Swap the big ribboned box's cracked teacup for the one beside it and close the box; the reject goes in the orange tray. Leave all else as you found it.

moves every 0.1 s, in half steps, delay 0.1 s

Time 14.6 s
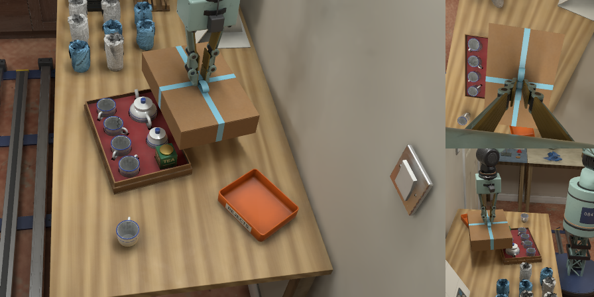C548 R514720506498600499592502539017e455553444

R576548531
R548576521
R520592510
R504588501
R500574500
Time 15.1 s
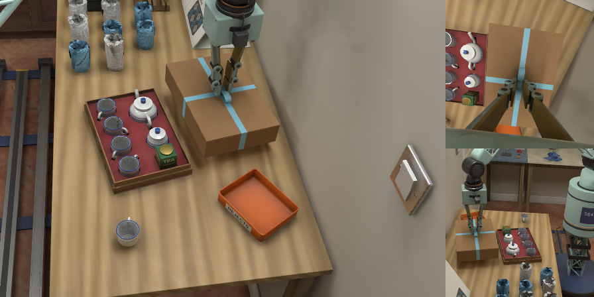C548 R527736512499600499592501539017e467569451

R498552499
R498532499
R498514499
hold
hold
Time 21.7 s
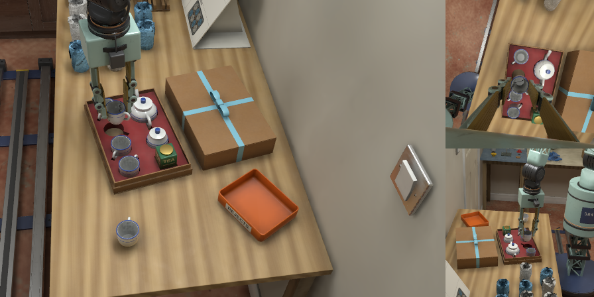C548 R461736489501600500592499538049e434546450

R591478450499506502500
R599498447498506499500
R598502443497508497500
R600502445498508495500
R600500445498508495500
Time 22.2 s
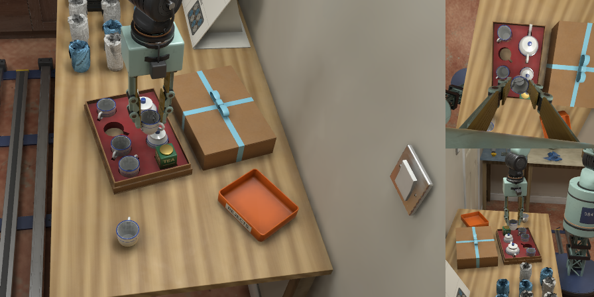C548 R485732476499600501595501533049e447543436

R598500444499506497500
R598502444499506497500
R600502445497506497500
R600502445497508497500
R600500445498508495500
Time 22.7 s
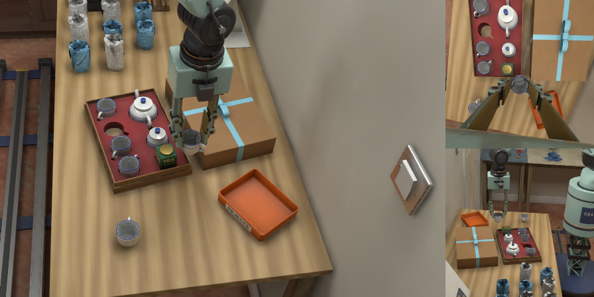C548 R511732462498600501596502527049e462546425

R598502444500508496500
R598502444500506496500
R598502444497506497500
R597506446497506497500
R594518449497508497500
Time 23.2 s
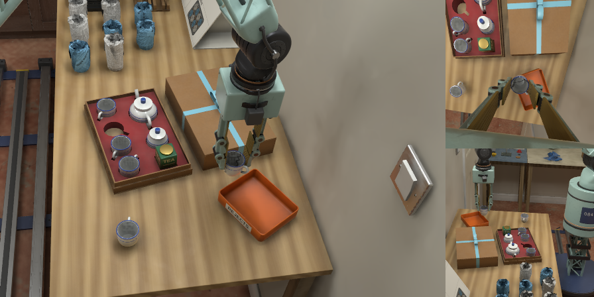C548 R537732447498600501598502521049e475551415

R577548458
R555576470500504496500
R529590486
R510582496
R500560500
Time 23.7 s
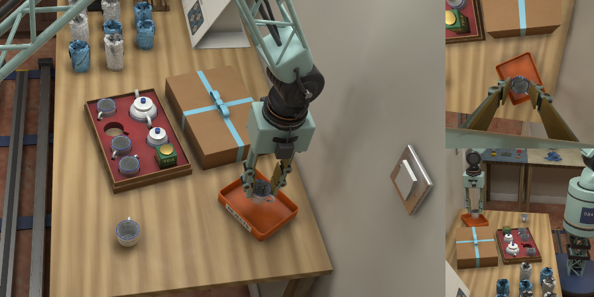C548 R552747439498600500598502517049e491564411

R497538501
R499516502
hold
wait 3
R498502499500500500513
hold
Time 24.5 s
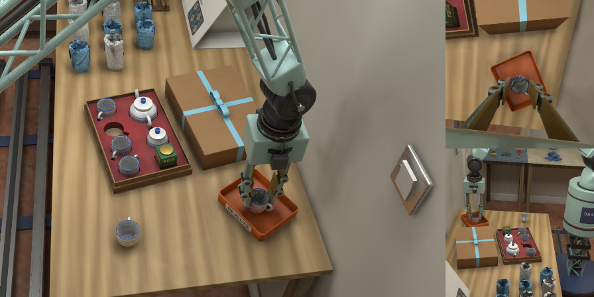C548 R552754439500600500598500518049e494570413

hold
hold
hold
hold
R502498501
R502484501
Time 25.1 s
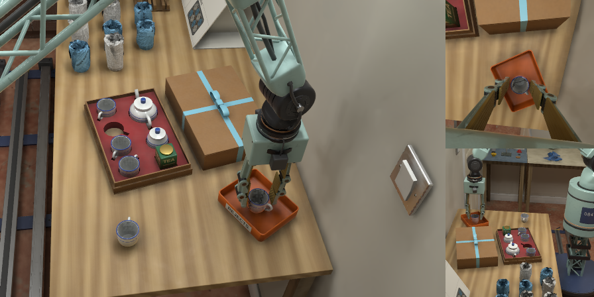C548 R551754439500600500598500518062e494570413

R496468499500500500504
R478454491
R455452484500502500500
R424468474500504500500
R404486466499504502500
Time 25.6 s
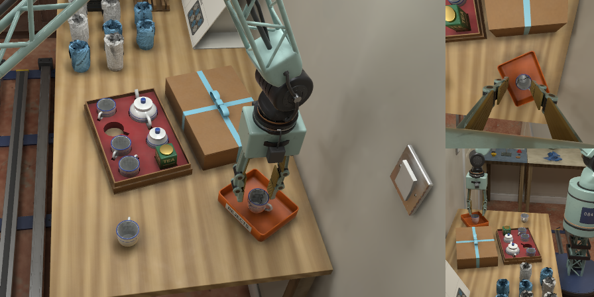C548 R547746437501600500599499517066e488562411

R395500460499504502500
R392500459499504504500
R391500460499504504500
R393500461499506504500
R393500461
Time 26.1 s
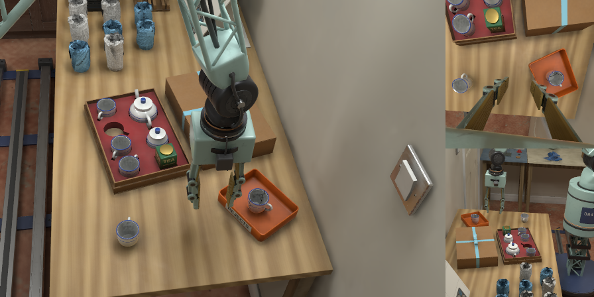C548 R520744428502600501599498513066e478551408

R393500461498504506500
R393502461498504506500
R395502462499504504500
R397500461499504504500
R405500464499504504500
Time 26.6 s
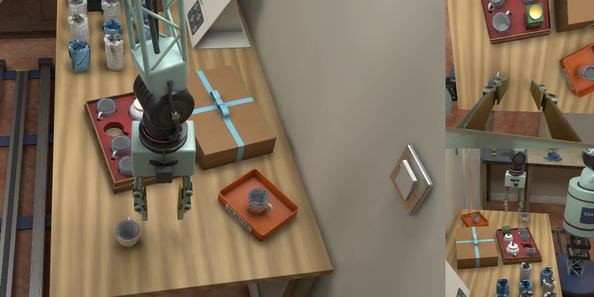C548 R492744418502600501600498509066e471544407

R431502474498504506500
R455502484
R480500492
R494500498
hold
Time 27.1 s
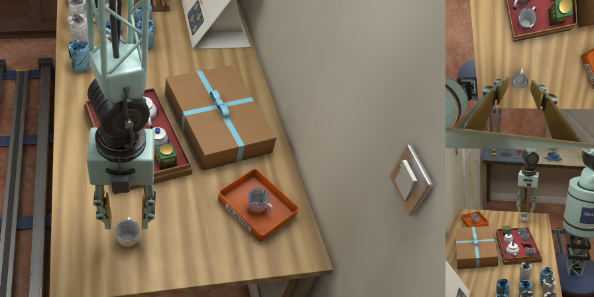C548 R476744411501600500600499507066e468542407

hold
R500500500500500500500
hold
R502508501500502500500
R504520501500506500500
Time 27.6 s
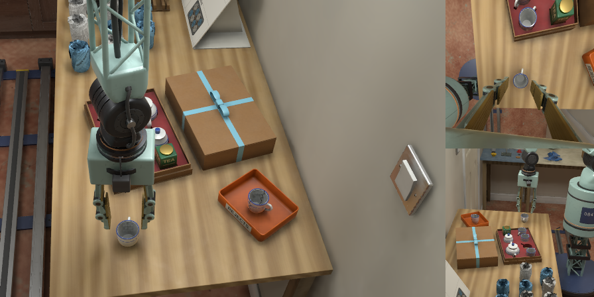C548 R476744411500600500600500507066e468542407

R504532501500508500500
R500538500
R500536500
R500532500
R500520500
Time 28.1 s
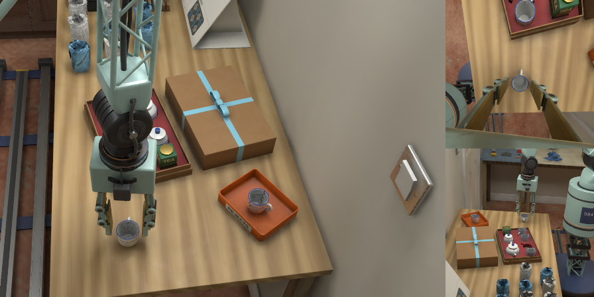C548 R476752412500600500600500502066e475550411

hold
hold
R500500500500500500478
hold
hold
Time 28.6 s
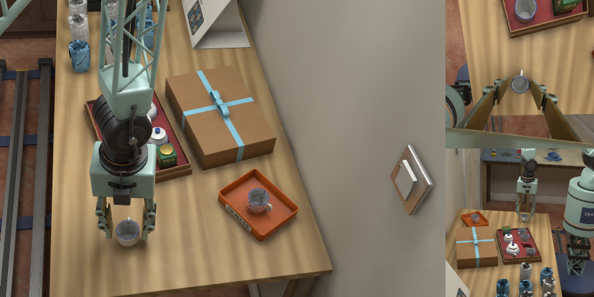C548 R476755412500600500600500503066e478552412

hold
hold
hold
hold
R500500500500500500494
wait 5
R500486500
R500468500
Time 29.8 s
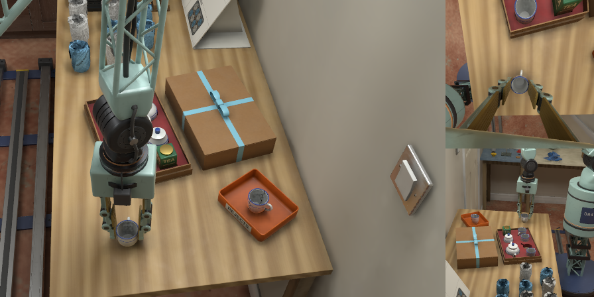C548 R476755412500600500600500503048e478552412

R500440500
R500420506500504500500
R493412527500520500500
R488420551500536500500
R484450573499550502500
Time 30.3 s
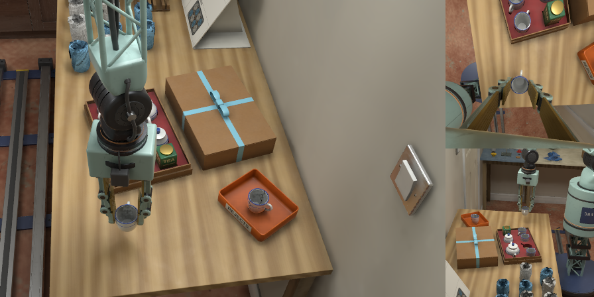C548 R476739414501600501600499497048e462537406

R480476582499558502500
R481496591502562501500
R479500591504562501500
R479502591504562501500
R478502592504564501500
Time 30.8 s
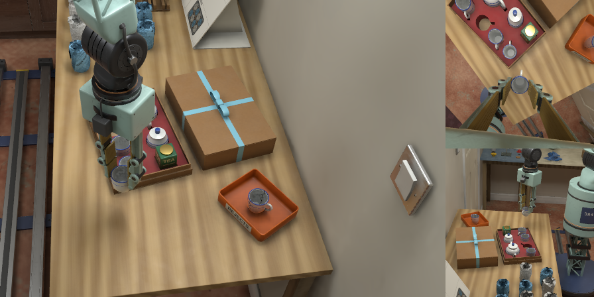C548 R471732435501600499585498447048e447533417

R475500594504564501500
R477502594504564500500
R477502594504566501500
R477502594504566501500
R476502596504568501500
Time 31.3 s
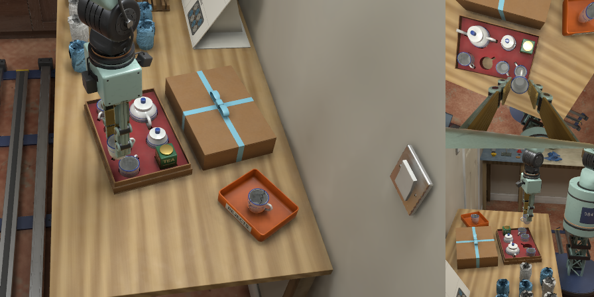C548 R466732458501600498541498409048e439536431

R476502598504568500500
R478504599504568500500
R477512594504566501500
R481532581506556502500
R484550561506542502500
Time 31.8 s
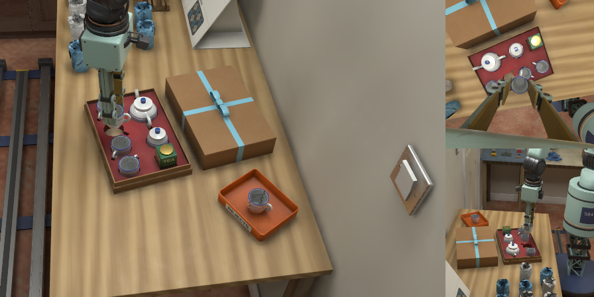C548 R460732483501600498481498402048e432540444

R493550534504524500500
R497536512
R499518502
hold
hold
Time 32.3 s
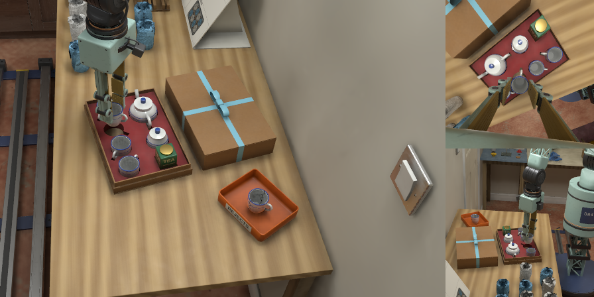C548 R458742492500600500462500407048e434548453

hold
R500512500
R500524500500502500500
R501534503
R500536500
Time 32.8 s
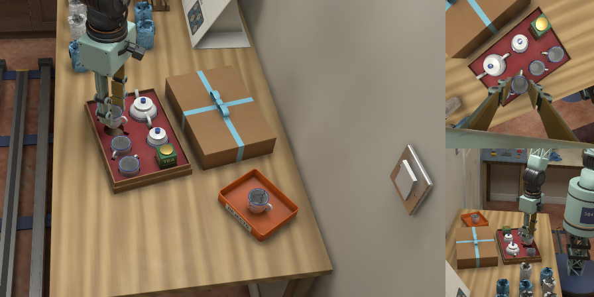C548 R458744492500600500462500408048e435550455

R500536500
R500530500
R498524499
R500520500
R500512500
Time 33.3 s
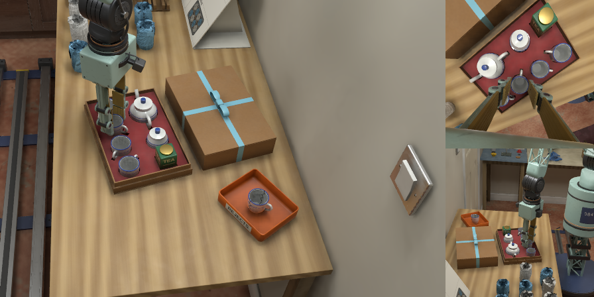C548 R458753492500600500462500408048e438556460

hold
hold
R500502500500500500510
R500502500500500500508
hold
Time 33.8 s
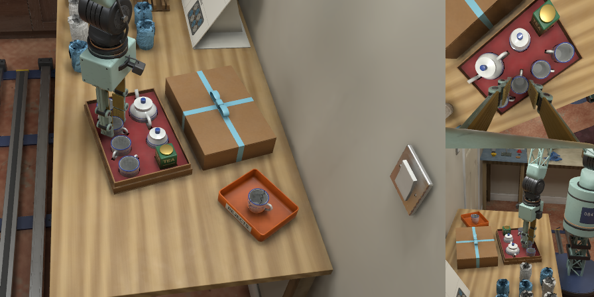C548 R458754492500600500462500408048e439557461

R500500500
R500490500
R500478500
R502456501
R504434501500502500500
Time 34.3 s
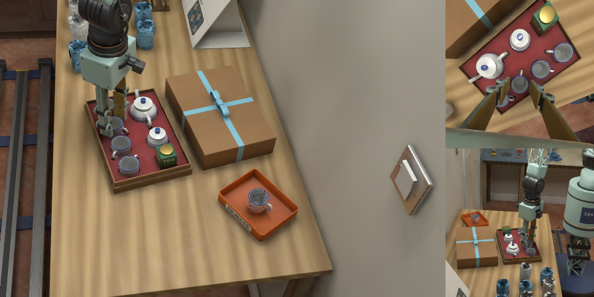C548 R458752492500600500462500408056e438556460

R525432508499508502490
R562448518499520502500
R595474527499530502500
R605490529500534500500
R608500531500534500500
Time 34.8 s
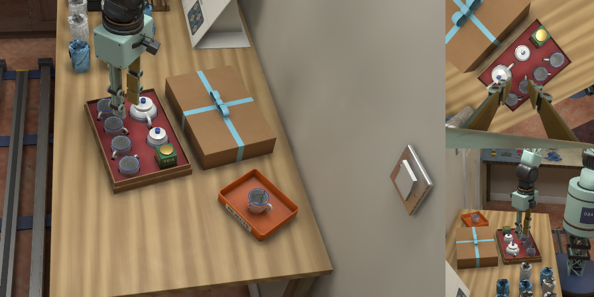C548 R469738495500600500450500413046e439549451

R608504531501534498500
R608504531501534498500
R608502532501536496500
R608502532500536496500
R607502530500534496500
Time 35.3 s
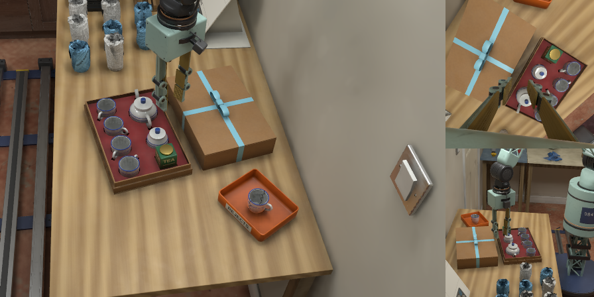C548 R497738503498600500426498433046e454558451

R605502529502532494500
R601502528502532494500
R581502524502526494500
R558502517501518496500
R532502511501510496500
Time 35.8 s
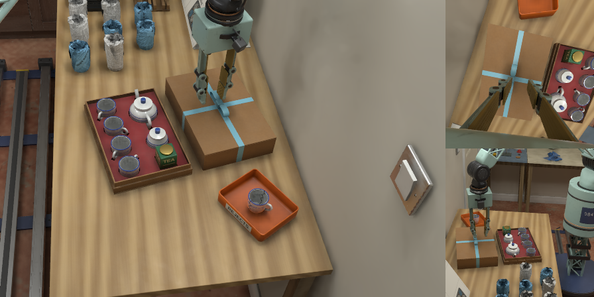C548 R523738510498600499410498457046e466569452

R513502505
hold
R500498500501500496500
R500498500
hold
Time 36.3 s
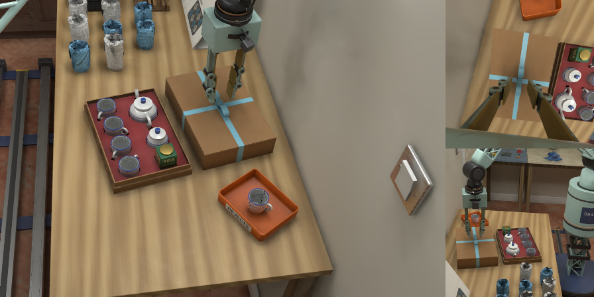C548 R527738512500600500408499461046e468571452

R500506500500500500485
R500512500
R500522500
R500530500
R500530500
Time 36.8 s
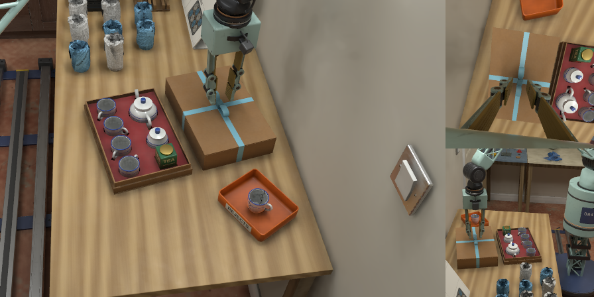C548 R527741512500600500408500461035e469572453

R500524500
R500514500
hold
hold
R500500500500500500480
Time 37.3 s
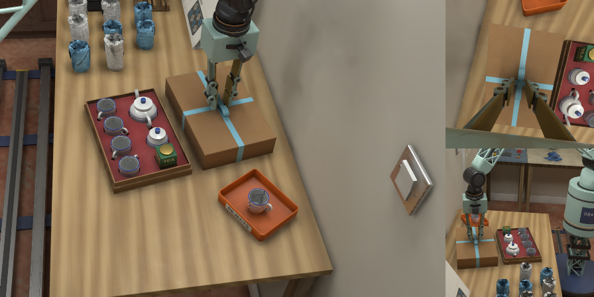C548 R527746512500600500408500461031e470575455

hold
hold
hold
hold
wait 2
R500498500500500500490
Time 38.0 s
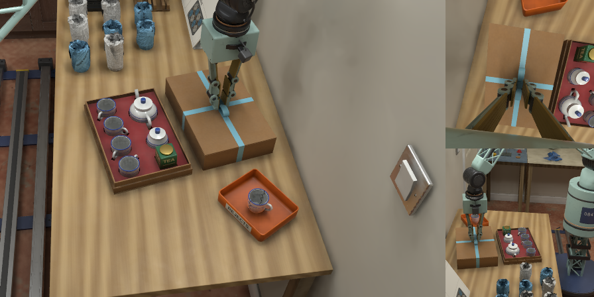C548 R527746512500600499408500461017e470576455

hold
hold
hold
R500500500
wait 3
R500484500
R500464500
R500434500
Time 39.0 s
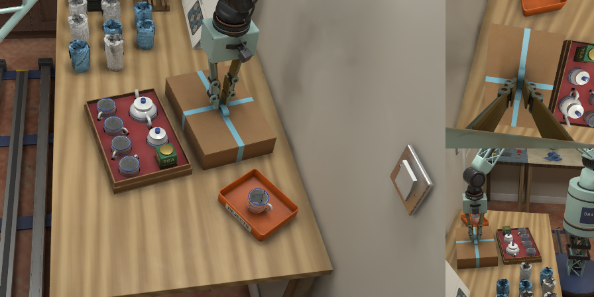C548 R527745512500600500408500461017e470575454

R496414499
R485400494500500500500
R468406487
R438436473
R412470462
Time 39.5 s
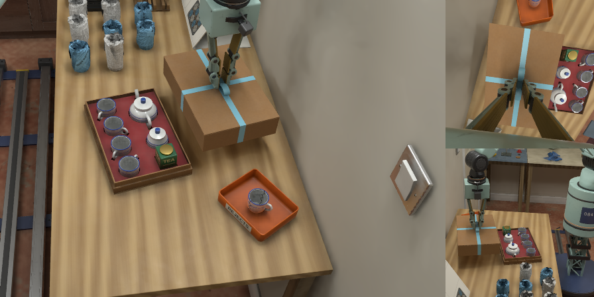C548 R524724510501600501408501461017e462561447

R399492457
R397498456
R398500455
R398500455
R398500455
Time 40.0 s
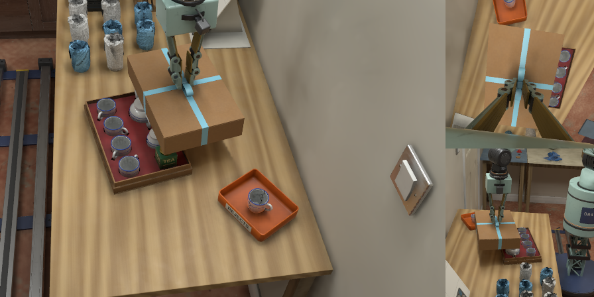C548 R499720500502600501408503461017e447546441

R399502457
R410516462
R428532469
R460550482
R485556494
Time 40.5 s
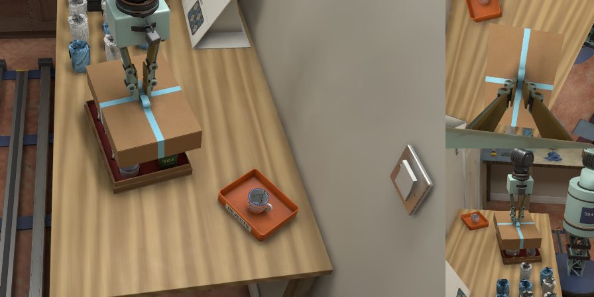C548 R475723489502600501408502461017e436538439

R498552499
R500540500
R500520500
hold
hold
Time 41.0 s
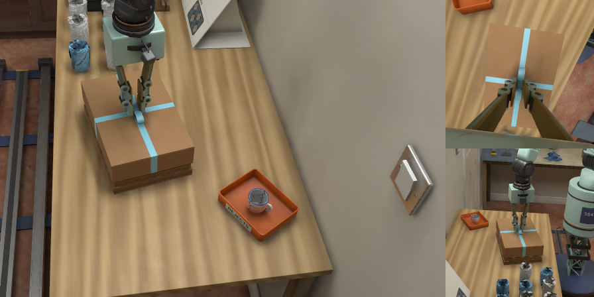C548 R473735488500600500408500461017e440545445

hold
hold
R501502498
R501506498
R501510498
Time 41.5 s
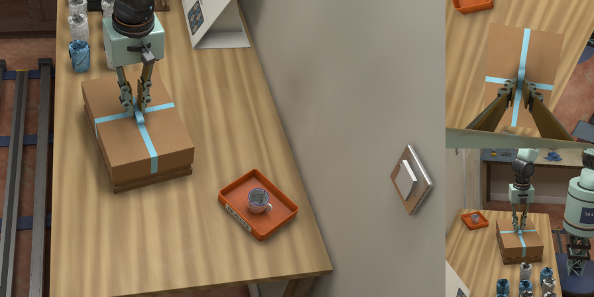C548 R473735488500600500408500461017e440545445

R498510499
R500510500
R500510500
R500512500
R500512500
